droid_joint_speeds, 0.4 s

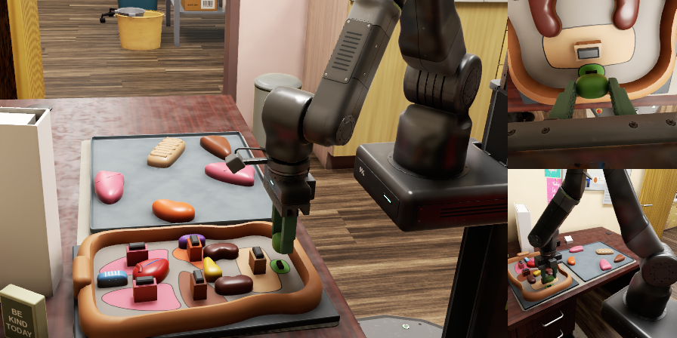R joints -37 44 102 0 34 37, 435 205 827, 0 0 -100, 0 -100 0, 42. Torso joints 451. Camera 750 1120 1401, -25 -87 -42, -97 25 5

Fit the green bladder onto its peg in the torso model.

[0.00, 0.15, 0.00, 0.00, -0.15, 0.00, 0.70, 0.000]
